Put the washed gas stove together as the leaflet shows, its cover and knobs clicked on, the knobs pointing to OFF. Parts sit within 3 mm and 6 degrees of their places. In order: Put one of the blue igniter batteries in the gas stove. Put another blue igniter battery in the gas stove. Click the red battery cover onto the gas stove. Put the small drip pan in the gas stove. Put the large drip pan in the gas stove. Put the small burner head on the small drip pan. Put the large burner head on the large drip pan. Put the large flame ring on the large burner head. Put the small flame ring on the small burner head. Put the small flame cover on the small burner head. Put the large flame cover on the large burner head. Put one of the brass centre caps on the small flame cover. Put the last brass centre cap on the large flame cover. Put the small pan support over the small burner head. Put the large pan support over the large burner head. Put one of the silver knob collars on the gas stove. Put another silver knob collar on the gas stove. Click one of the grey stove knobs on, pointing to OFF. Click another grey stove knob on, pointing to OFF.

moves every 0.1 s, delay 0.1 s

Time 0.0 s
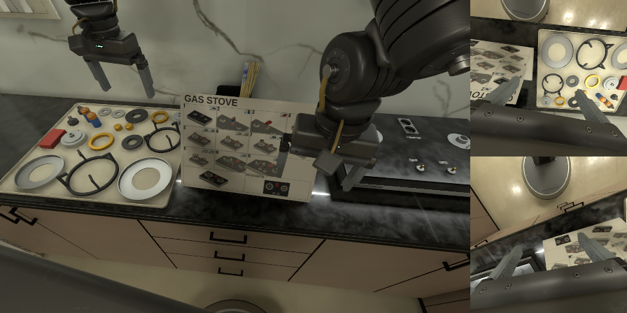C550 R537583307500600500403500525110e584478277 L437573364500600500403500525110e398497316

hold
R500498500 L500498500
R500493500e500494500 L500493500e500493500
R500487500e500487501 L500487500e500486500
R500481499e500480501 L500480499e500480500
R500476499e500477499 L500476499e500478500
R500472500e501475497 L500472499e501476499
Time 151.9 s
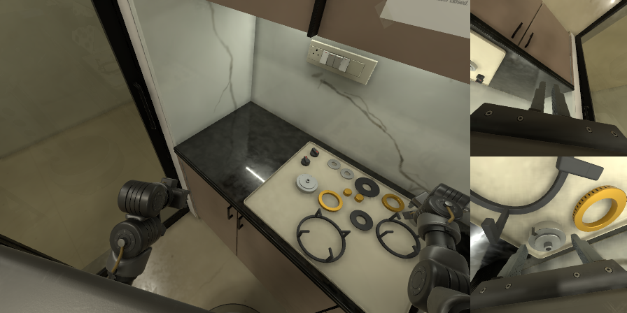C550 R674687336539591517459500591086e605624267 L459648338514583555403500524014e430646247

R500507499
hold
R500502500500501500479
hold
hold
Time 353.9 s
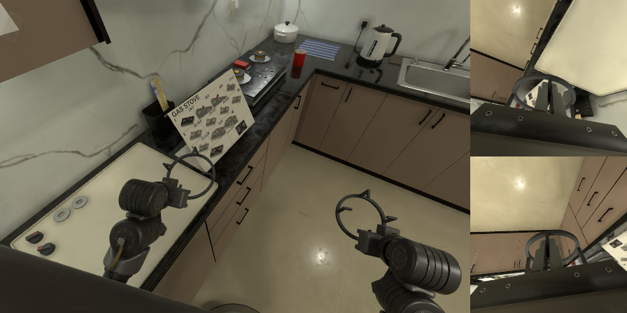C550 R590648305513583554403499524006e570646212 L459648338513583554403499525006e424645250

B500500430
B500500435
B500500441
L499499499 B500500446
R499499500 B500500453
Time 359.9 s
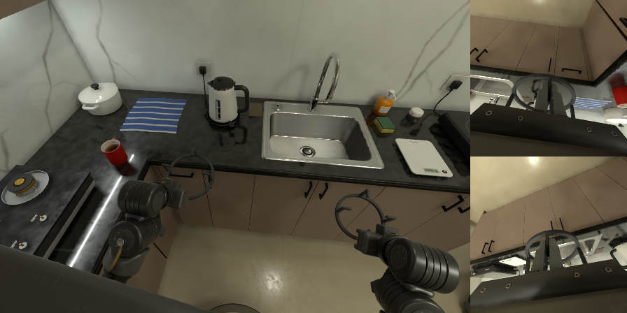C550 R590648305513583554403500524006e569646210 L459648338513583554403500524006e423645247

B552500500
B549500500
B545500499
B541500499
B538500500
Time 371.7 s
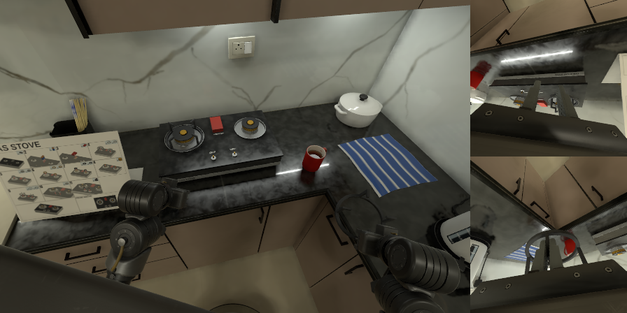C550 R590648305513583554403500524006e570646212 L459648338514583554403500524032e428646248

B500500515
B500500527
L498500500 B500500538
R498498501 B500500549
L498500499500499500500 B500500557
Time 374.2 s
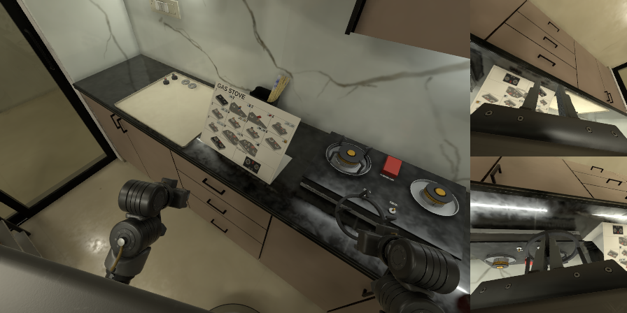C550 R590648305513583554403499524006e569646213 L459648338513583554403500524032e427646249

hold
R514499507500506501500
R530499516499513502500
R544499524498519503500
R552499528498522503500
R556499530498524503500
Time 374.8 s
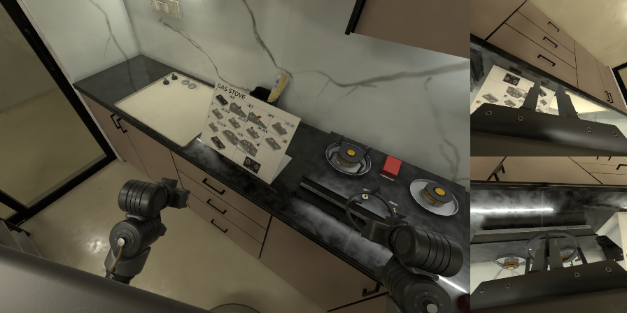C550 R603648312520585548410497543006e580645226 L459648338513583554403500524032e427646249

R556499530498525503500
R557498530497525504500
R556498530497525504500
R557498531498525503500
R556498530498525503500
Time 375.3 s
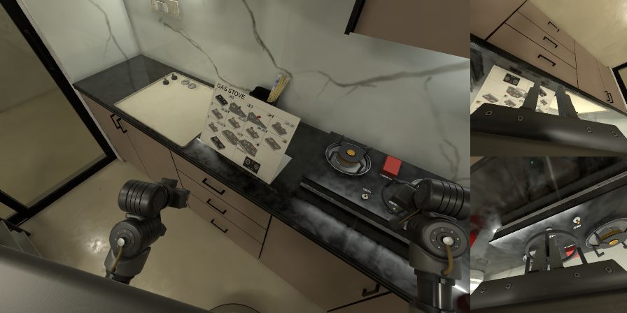C550 R630649326531590532435496576006e597638244 L459648338513583554403500524032e427646249

R555498529498525503500
R552498528497524503500
R546498525497521502500
R538499521498517501500
R525504514499512500500
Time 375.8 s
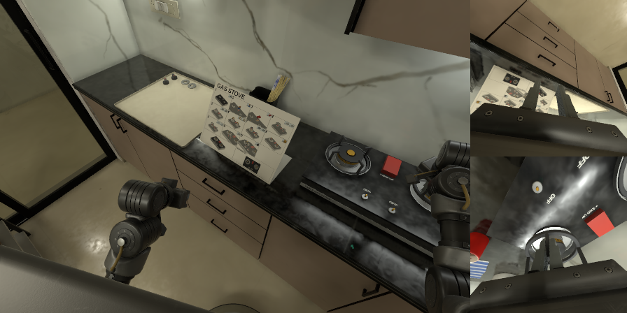C550 R659649342534594509476499597006e612617270 L459648338513583554403500524032e427646248

R515508508500508500500
R505506503
R501501501
hold
hold
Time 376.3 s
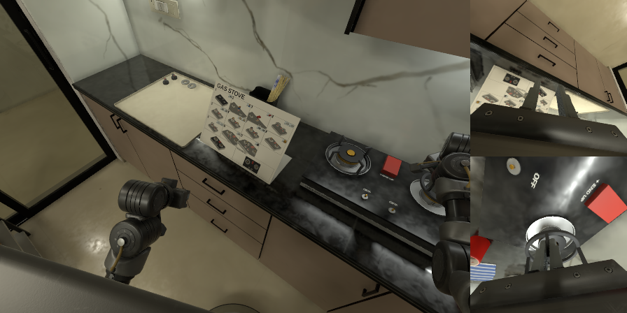C550 R665652345534594506486499599006e613613274 L459648338513583554403500524032e427646249

hold
hold
R499498500499500499500
hold
hold
R499499500
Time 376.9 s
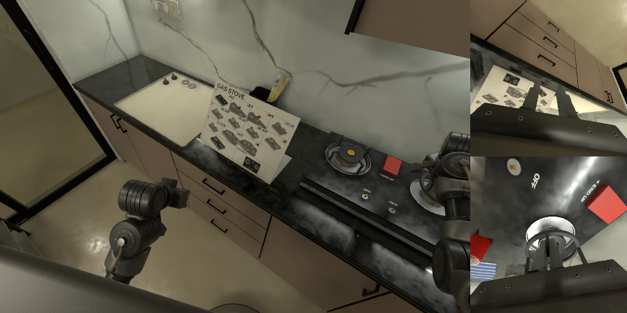C550 R665652346534594505486500599006e613613274 L459648338513583554403500524032e427646249

hold
R500500500
R500506500501500499500
R500513500
R500517499
R501516500
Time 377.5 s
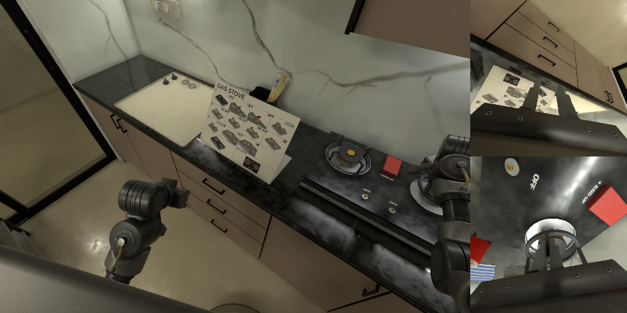C550 R665655346534594505486500599006e612613274 L459648338513583554403500524032e427646249

R500514500
R499511500
R499507500
R500504500
R500503500
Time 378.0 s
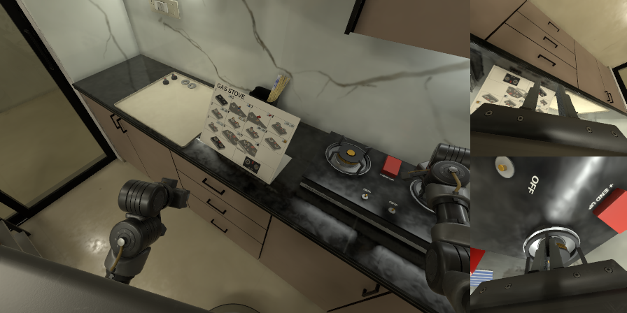C550 R665662346534594505486500599006e611614274 L459648338513583554403500524032e427645249

R500503500
R500504499
R500504499
hold
hold
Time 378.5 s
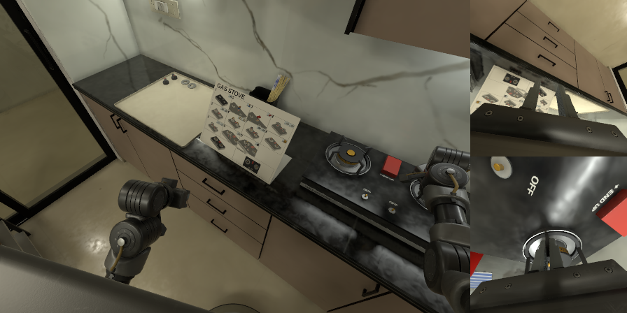C550 R665665346534594505486500599006e610615274 L459648338513583554403500524032e427646249

hold
hold
R500500500500500500526
hold
hold
hold
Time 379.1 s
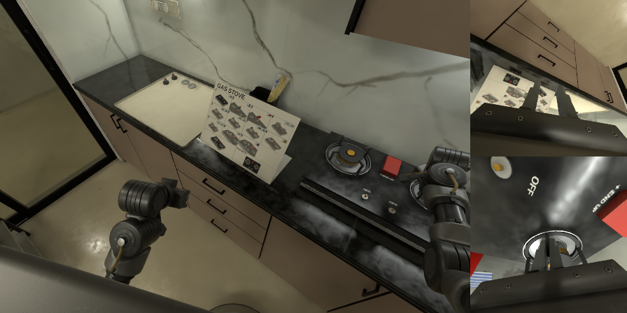C550 R666665346534594505486500599019e611614275 L459648338513583554403500524032e427646249

hold
hold
R500498500
R500488500
R499475500501499500500
R496460498501496499500
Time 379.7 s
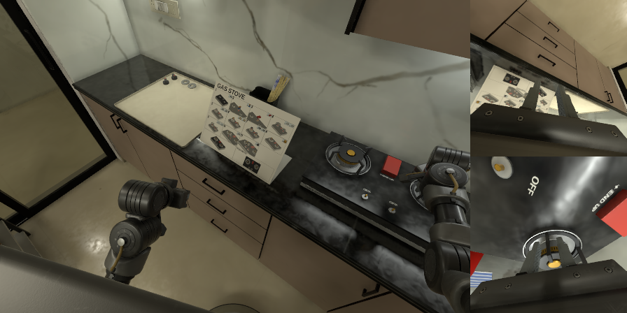C550 R665664346534594505486500599032e611614274 L459648338513583554403500524032e427646249

R490453494501491498500
R473464485501484497500
R455482475502479496500
R444496469502477495500
R441501467503476495500
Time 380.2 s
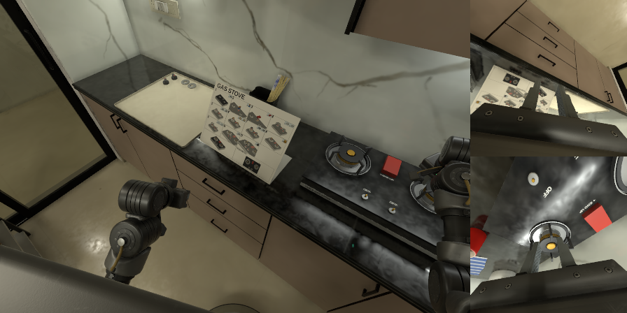C550 R652646339536592517462498592032e609626258 L459648338513583554403500524032e427646249

R441503468503475496500
R441504468502475496500
R441503469502475496500
R441503469503475497500
R440503469503475497500
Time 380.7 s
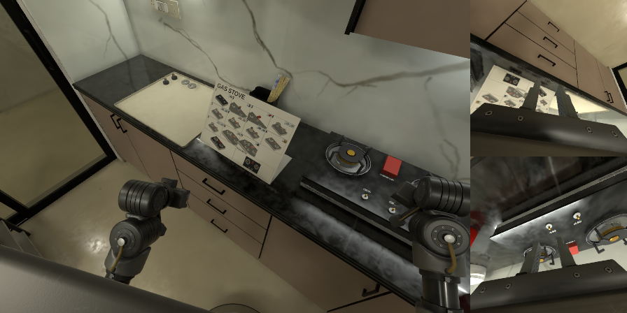C550 R625647324533588536429498570032e597639239 L459648338513583554403500524032e427646249

R441503469503475497500
R448502473503477497500
R455502476503480498500
R464501481502484499500
R473501486501488499500
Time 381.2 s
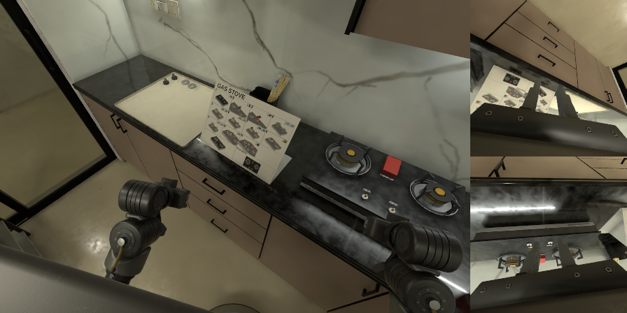C550 R596647308517583552405499532032e574646216 L459648338513583554403500524032e427646249

R485501493501493499500
hold
hold
hold
R500500500
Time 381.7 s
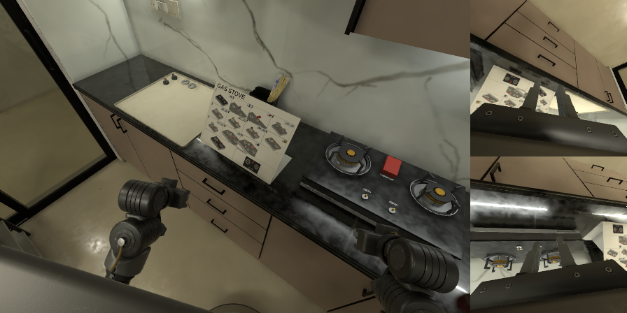C550 R590648306513583555403500524032e571646213 L459648338513583554403500524032e427646249

hold
B500500505
B500500513
B500500524
R499500501 L499500500 B500500533
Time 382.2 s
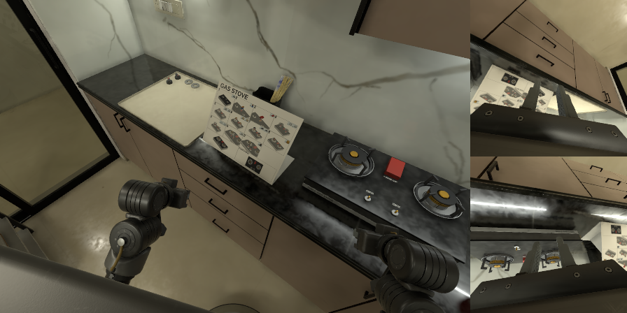C550 R590648306513583555403500524032e571646212 L459648338513583554403500524032e427646249

B500500543
B500500551
R499500500 B500500558
L499500499 B500500565
B500500571
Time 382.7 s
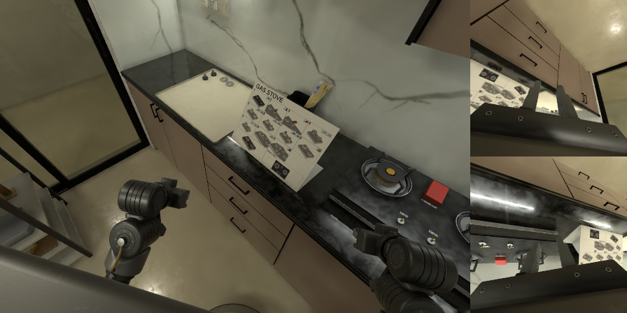C550 R590648306513583555403500524032e571646213 L458648338513583554403500524032e427646248

B500500576
B500500580
R499499501 B500500582
B500500583
R500500500 B500500585
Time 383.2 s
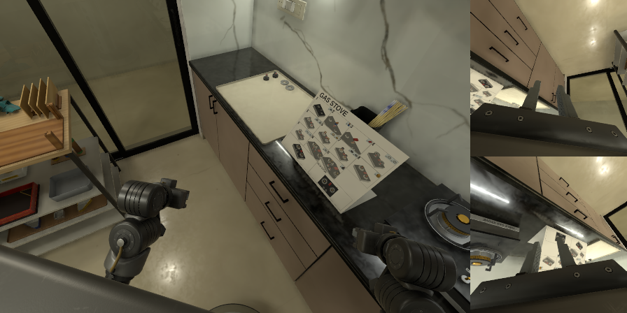C550 R590648306513583555403500524032e571646210 L458648338513583554403500524032e428646250

B500500584
B500500583
B500500578
B500500574
B500500570
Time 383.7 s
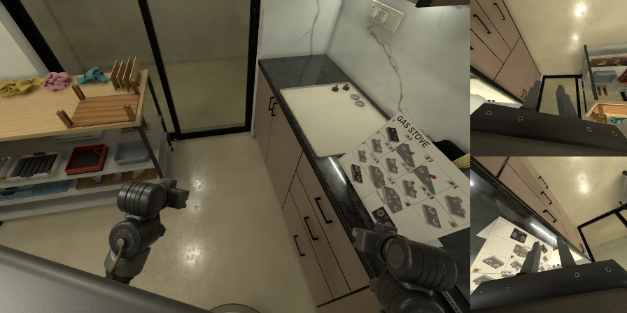C550 R590648306514583555403500524032e571646211 L458648338513583554403500524032e428646250

B500500564
B500500556
B500500548
R501500499 B500500540
L501500500 B500500531
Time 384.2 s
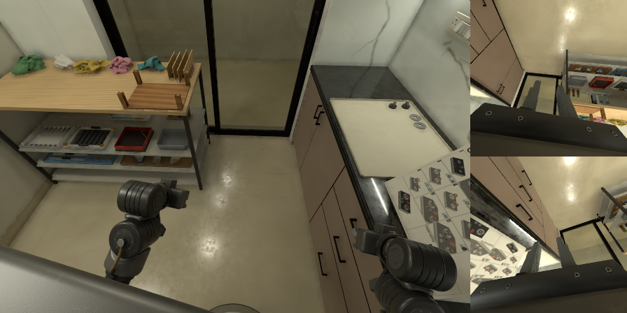C550 R590648306514583555403500524032e572646213 L458648338513583554403500524032e427646248

B500500521
L501500501 B500500511
R501500499 L501499501
hold
hold
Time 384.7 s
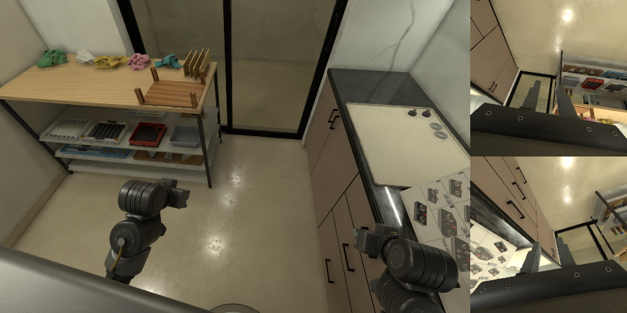C550 R590648306513583555403500524032e571646212 L459648338513583554403500524032e427646249

hold
hold
B501500500
B505500500
B510500500
B515500500
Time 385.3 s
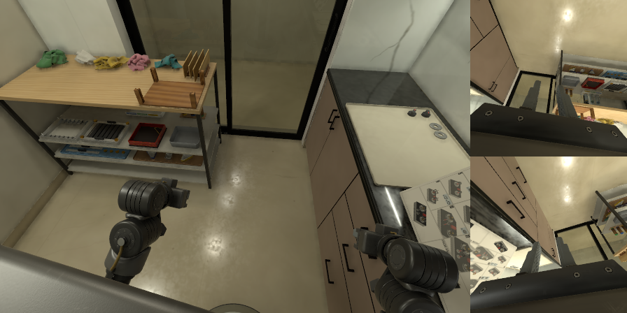C550 R590648306514582555403500524032e571646213 L459648338513583554403500524032e427646249

B521500501
B526500501
B531500501
B536500500
B541500500
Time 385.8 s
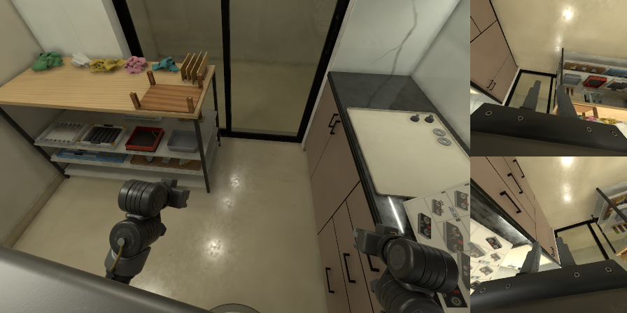C550 R590648306513582555403500524032e571646213 L459648338513583554403500524032e427646249

B545500500
B549500501
B554500501
B557500501
B561500500
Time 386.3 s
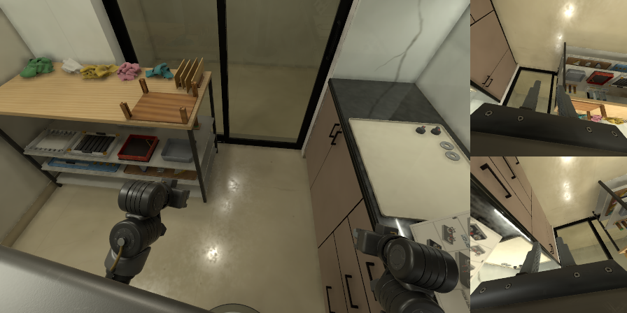C550 R590648306513582555403500524032e571646213 L459648338513583554403500524032e427646249

B564500500
B567500500
B570500501
B572500501
B573500501
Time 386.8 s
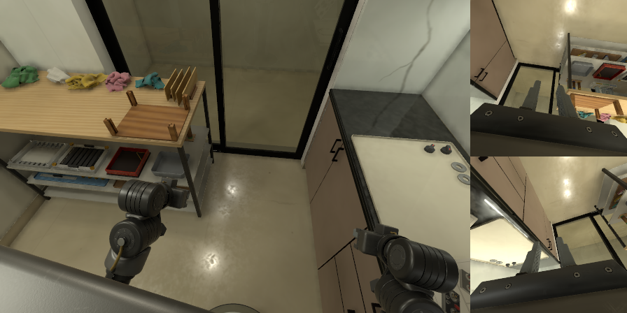C550 R590648306513583555403500524032e570646209 L459648338513583554403500524032e426646245

B575500501
B577500501
B578500501
B578500501
B577500501
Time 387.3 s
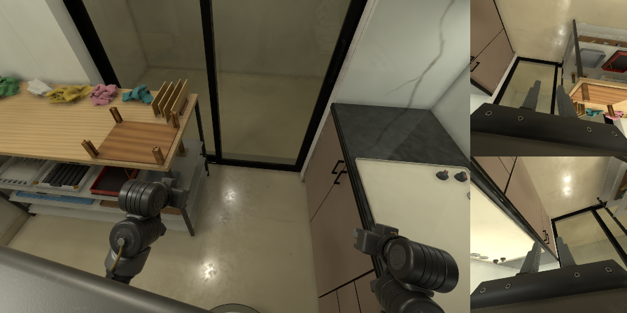C550 R590648306513583555403500524032e570646208 L459648338513583554403500524032e426646245

B578500501
B577500501
B575500500
B574500500
B572500501
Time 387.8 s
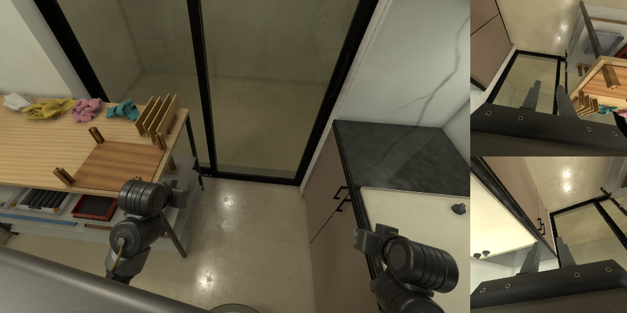C550 R590648306513583555403500524032e570646209 L459648338513583554403500524032e426646245

B570500501
B568500501
B565500501
B562500501
B558500500
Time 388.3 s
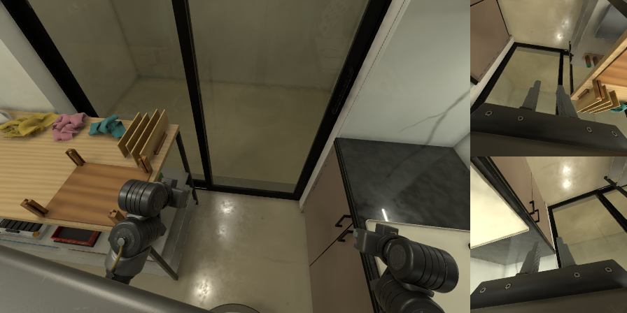C550 R590648305513583555403500524032e570646209 L459648338513583554403500524032e426645245

B554500500
B550500500
B545500501
B541500501
B537500501
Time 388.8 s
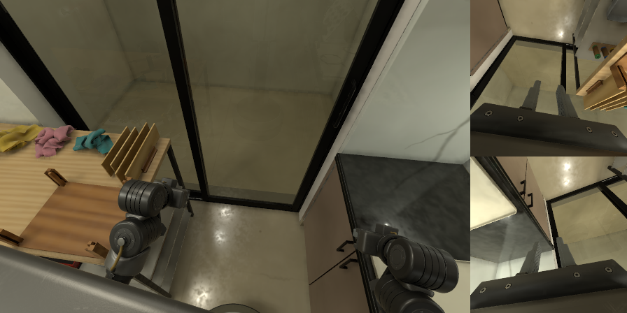C550 R590648305513583555403500524032e570646210 L459648338513583554403500524032e427645246

B532500500
B527500500
B522500500
B517500500
B511500500
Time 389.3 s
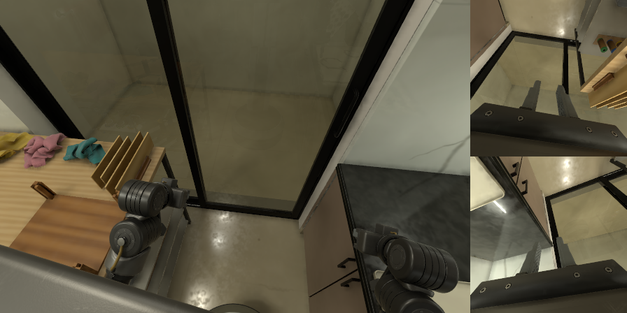C550 R590648305513583555403500524032e571646212 L459648338513583554403500524032e427645248

B506500500
hold
hold
hold
hold
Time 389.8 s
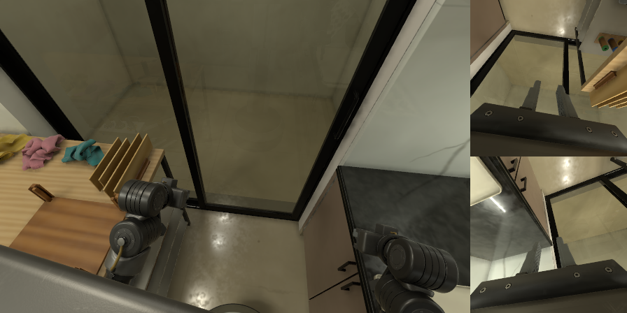C550 R590648306513583555403500524032e571646213 L459648338513583554403500524032e427646249

hold
R514504493500503500537
R530508484499506501500
R544511476499509501500
R551513472498511501500
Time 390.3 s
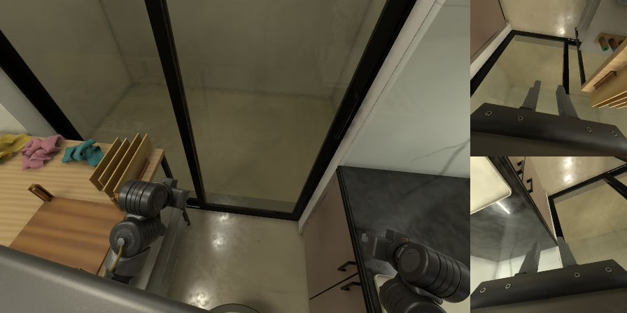C550 R600650300516583553405499531049e569646211 L459648338513583554403500524032e427646249

R556515470498512501500
R557516470498512501500
R557516470498512501500
R558515469497512501500
R558515468497512501500
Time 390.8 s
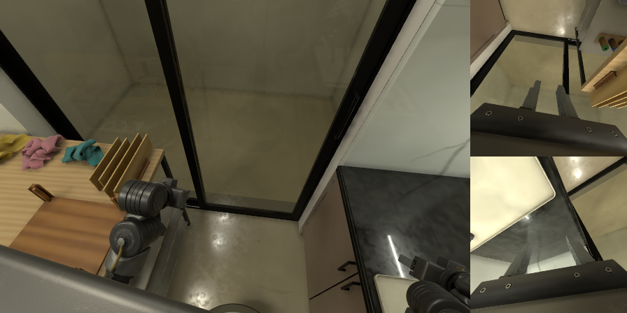C550 R626657286524585548412498548069e566646217 L459648338513583554403500524032e427646249

R559516468498512501500
R559516468498513501500
R557516469497513501500
R557515469497512501500
R558515468498512501500
